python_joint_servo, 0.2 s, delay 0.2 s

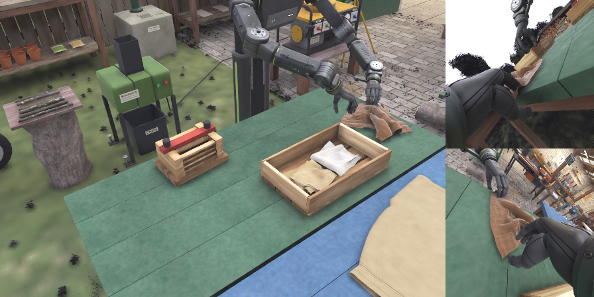R joints 75 32 -92 59 111 -44 -46, 639 -149 74, 1 1 -100, 50 87 2, 35, tips 12 16 104, 18 63 105, 3 63 105, -11 64 102, -23 65 92. L joints 33 27 -48 61 131 -32 -97, 602 88 -8, 35 -50 -79, -46 65 -61, 42, tips 13 -15 104, 17 -69 105, 3 -70 105, -11 -67 102, -23 -69 92. Torso joints 745. Base. Camera 1391 -1245 858, -66 44 -60, 59 80 -6
right.servo_j([1.304, 0.557, -1.608, 1.031, 1.941, -0.772, -0.811])
right.gripper.move(0.035)
right.move_thumb(0.012, 0.016, 0.104)
right.move_index(0.018, 0.063, 0.105)
right.move_middle(0.003, 0.063, 0.105)
right.move_ring(-0.011, 0.064, 0.102)
right.move_little(-0.023, 0.065, 0.092)
left.servo_j([0.582, 0.465, -0.833, 1.057, 2.292, -0.550, -1.699])
left.gripper.move(0.042)
left.move_thumb(0.013, -0.015, 0.104)
left.move_index(0.017, -0.069, 0.105)
left.move_middle(0.003, -0.070, 0.105)
left.move_ring(-0.011, -0.067, 0.102)
left.move_little(-0.023, -0.069, 0.092)
torso.move(0.745)
base.move(0.000, 0.000, 0.000)

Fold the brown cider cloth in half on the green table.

right.move_thumb(0.012, 0.015, 0.104)
right.move_index(0.018, 0.062, 0.105)
right.move_middle(0.003, 0.064, 0.105)
right.move_ring(-0.011, 0.063, 0.102)
left.servo_j([0.587, 0.491, -0.835, 1.077, 2.288, -0.555, -1.674])
left.gripper.move(0.023)
left.move_thumb(0.013, -0.021, 0.104)
left.move_index(0.017, -0.054, 0.105)
left.move_middle(0.003, -0.055, 0.105)
left.move_ring(-0.011, -0.059, 0.102)
left.move_little(-0.023, -0.059, 0.092)
